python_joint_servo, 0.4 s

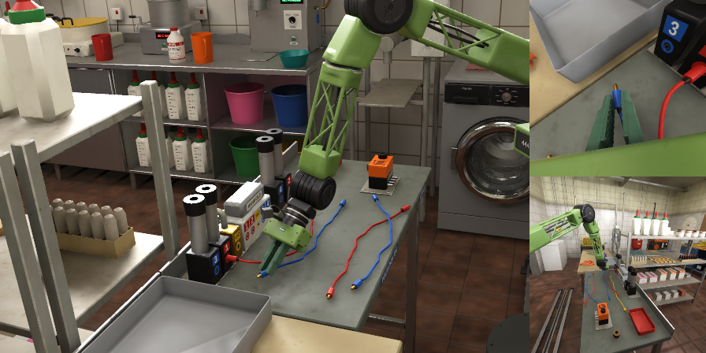R joints -5 60 104 -36 -33 14, 1004 159 43, 63 37 -68, 50 -86 -1, 13. Torso joints 768. Base. Camera 1205 1421 845, -16 -91 -39, -98 20 -7
arm.servo_j([-0.087, 1.045, 1.811, -0.620, -0.580, 0.236])
arm.gripper.move(0.013)
torso.move(0.768)
base.move(0.000, 0.000, 0.000)

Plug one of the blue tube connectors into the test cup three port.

arm.servo_j([-0.155, 1.035, 1.806, -0.034, -0.528, 0.018])
arm.gripper.move(0.000)
